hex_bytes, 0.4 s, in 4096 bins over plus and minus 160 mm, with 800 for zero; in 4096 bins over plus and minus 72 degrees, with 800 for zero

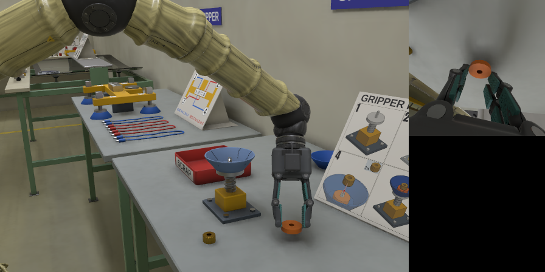R 170 407 795, -6 87 -49, 99 0 -12, 43. Camera 458, -1 27 96, 100 3 0

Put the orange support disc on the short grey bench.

8568008AF810800805ABE
